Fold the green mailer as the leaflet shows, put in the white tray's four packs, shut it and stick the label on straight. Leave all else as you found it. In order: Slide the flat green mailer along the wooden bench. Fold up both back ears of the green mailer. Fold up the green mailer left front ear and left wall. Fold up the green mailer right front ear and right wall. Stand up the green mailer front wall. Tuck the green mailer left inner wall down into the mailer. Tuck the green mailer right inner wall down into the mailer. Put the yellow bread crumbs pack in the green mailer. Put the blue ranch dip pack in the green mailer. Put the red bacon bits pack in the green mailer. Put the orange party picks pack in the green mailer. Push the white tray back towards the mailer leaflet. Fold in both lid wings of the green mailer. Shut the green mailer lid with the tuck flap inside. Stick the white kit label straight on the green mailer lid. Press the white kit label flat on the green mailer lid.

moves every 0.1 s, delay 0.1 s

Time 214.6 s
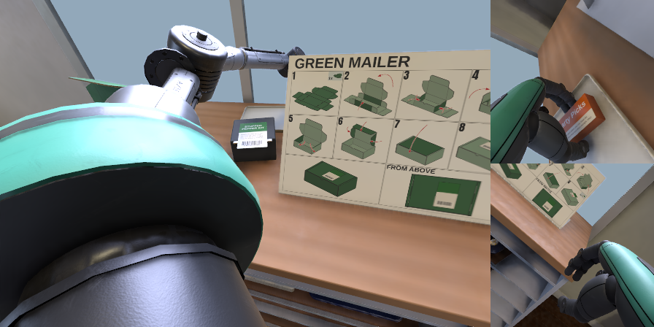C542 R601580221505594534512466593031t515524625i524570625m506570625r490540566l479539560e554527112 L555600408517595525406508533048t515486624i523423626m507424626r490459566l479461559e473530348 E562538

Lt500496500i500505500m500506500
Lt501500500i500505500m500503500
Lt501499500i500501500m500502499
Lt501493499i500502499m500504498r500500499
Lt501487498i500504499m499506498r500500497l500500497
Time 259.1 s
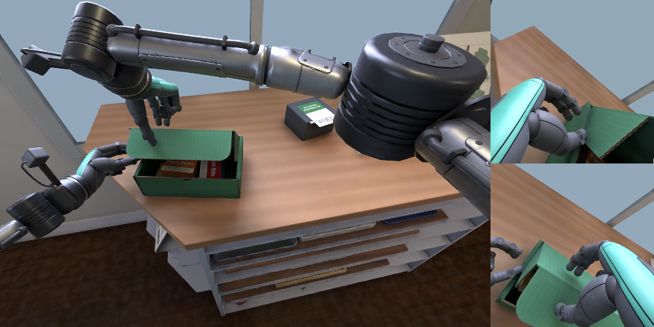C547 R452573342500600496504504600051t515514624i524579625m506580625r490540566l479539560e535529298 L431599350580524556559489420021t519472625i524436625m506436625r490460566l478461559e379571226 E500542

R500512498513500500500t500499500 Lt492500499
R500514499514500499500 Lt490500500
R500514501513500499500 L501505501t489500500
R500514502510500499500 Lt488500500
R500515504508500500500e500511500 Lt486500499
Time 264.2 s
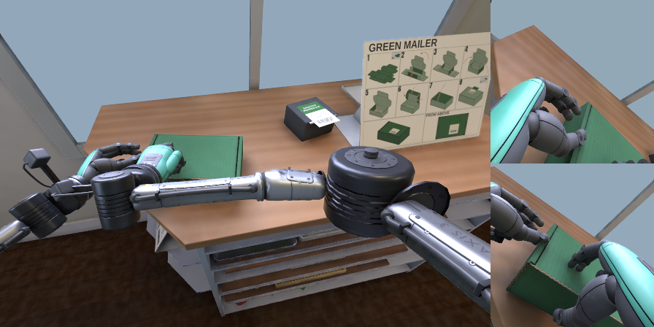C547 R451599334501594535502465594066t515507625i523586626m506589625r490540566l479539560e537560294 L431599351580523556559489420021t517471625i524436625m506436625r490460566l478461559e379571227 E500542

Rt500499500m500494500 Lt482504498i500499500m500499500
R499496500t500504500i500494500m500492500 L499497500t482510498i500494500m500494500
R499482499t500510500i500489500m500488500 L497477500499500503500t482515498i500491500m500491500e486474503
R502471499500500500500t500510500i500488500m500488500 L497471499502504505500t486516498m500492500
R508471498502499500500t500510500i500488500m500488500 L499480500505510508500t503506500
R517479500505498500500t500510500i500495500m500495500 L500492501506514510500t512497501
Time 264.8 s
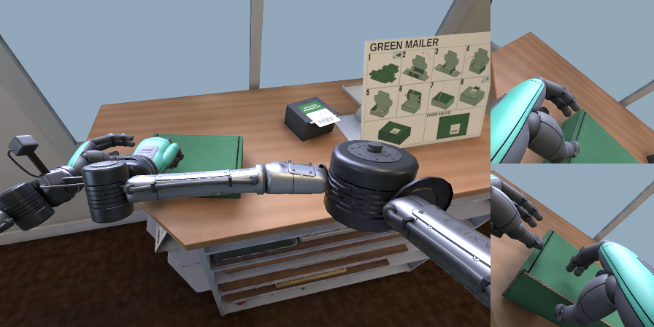C547 R452591333501594535502465594044t515516625i523574625m506576625r490540566l479539560e539556295 L430591350581527553556493418044t500486623i524427625m506427625r490460566l478461559e374560228 E500542

R527489504506498500500t500509500i500496500m500495500e529494507 L500495502506515511500t513494501
R532496507506498501500t500504500m500496500e535495506 L500496503506514511500
R533499507506498501500m500498500e537497503 L501496503506514511500
R533500507506498500500t501507498i500496499m500496499r500500499l500501499 L501495503506514511500t502499500
R533501507506498500500t500501500i500499500m500499500r500499500l500501500 L499496502506514511500
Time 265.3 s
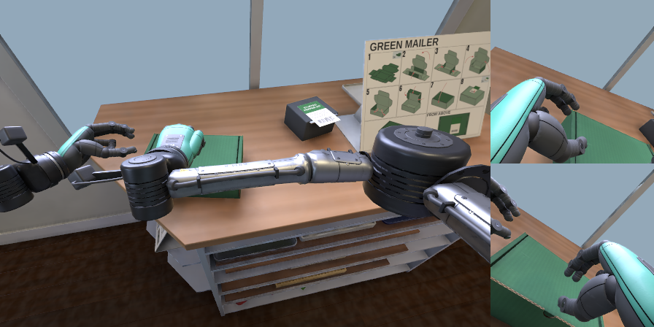C547 R467586336498589546498454589029t515525625i523568625m506569625r490540566l479539560e557554297 L430588350586539534531512406040t514481624i524426625m506426625r490460566l478461559e371551235 E500542

R533502507506498501500i500501500r500500501 L499497502506514511500
R533502508506498501500r500500501l500500501e537496495 L500497503506514511500
R533502508506498500500i500501500e536494493 L500496504506514510500
R533502508506498500500e535496491 L500496503506514510500
R533503508505498501500e536497488 L500497503506514511500
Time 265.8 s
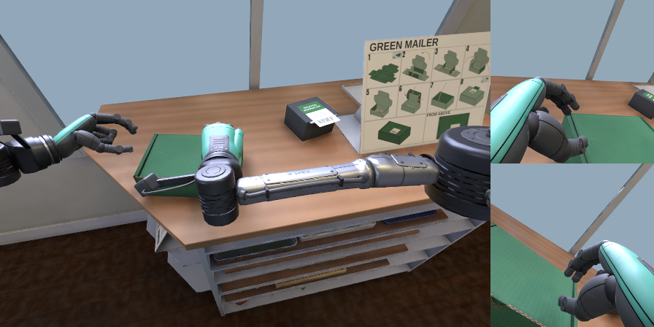C547 R485587340495583556495444583027t515526625i523568625m506567625r490540567l479539560e577552294 L429587351583553516502527404040t515481624i524426625m506426625r490460566l478461559e372551242 E500542

R532504508505498501500e534497487 L501498503506513511500
R532503509506498501500e532495485 L501496503506513511500
R533504509506498501500e531496483 L500497503506514511500
R533503509506498501500e530496482 L500496504506514511500
R532504509506498500500e528497481 L501497504506514511500
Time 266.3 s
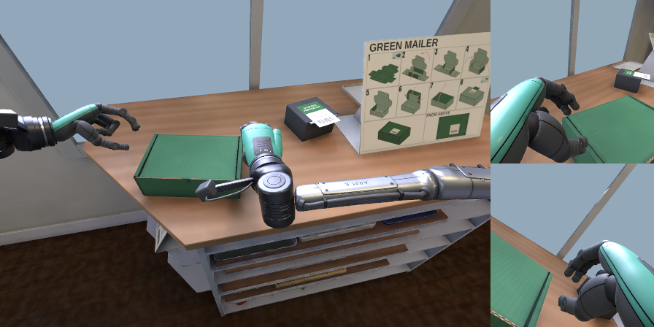C547 R503589346491576564493435576027t515525625i523568625m506567625r490540567l479539560e595550285 L429586352573568502470534411040t515481624i524426625m506426625r490460566l478461559e375554250 E500542

R532504510506498501500e526497480 L501496503506514511500
R532504510506498501500e525496479 L500496503506514510500
R532505509506498501500e523497479 L500497503506514511500
R532504509506498501500 L501497503506514511500
R533505510506497501500 L501497503506514511500
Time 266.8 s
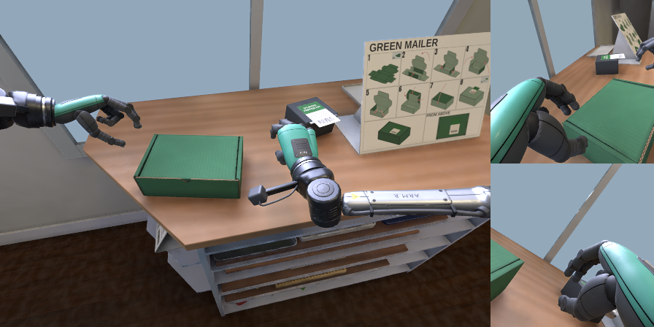C547 R520590351487568572491427568027t515525625i523568625m506567625r490540567l479539560e608548273 L428585354557582493441535427040t515481624i524426625m506426625r490460566l478461559e380555260 E500542

R533504511506497501500 L501496504506513511500
R532504510506498501500 L501496503506513511500
R532504510506498501500e512496484 L501497503506514511500
R532504510506497501500 L502497503506514511500
R532504510506497501500 L502497503506514511500
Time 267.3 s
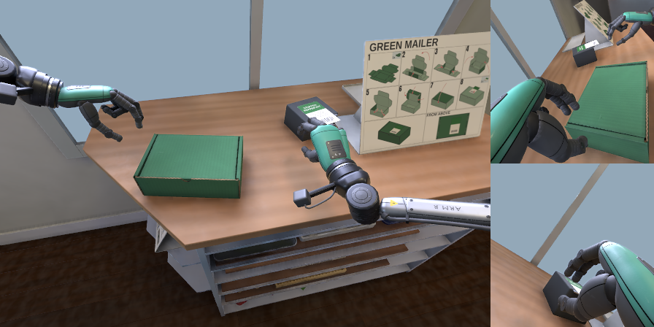C547 R538592357483559579490419558027t515525625i523568625m506567625r490540567l479539560e615547263 L428584355537592490418527449040t515481624i524426625m506426625r490460566l478461559e385553269 E500542

R532505510505498501500 L501496502506514511500
R532504510505498501500 L501496502506514511500
R532504510506497501500 L502497502506514511500
R532504510506497501500e502498496 L501497502506514511500
R532504511506497500500 L501498502506514511500
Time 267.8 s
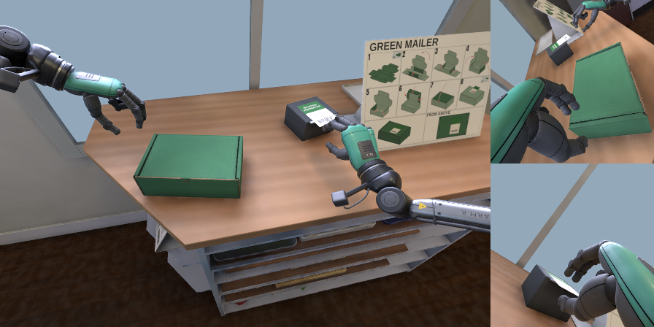C547 R555594363477550583488414549027t515525625i523568625m506567625r490540567l479539560e618547258 L428582357515599494404513476040t515481624i524426625m506426625r490460566l478461559e390549277 E500542

R532504511506497500500 L502497502506514510500
R523504507504497501500 L502498501505510508500
R510501503
hold
R499499499
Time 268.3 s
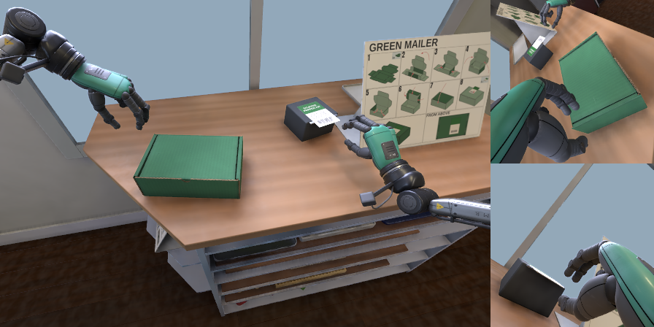C547 R566596367473544586487410542027t515525625i523568625m506567625r490540567l479539560e618547258 L428581358502600501400502494040t515481624i524426625m506426625r490460566l478461559e392548279 E500542

hold
R496501511
R488503528 L500500500
R485503533
R487503527
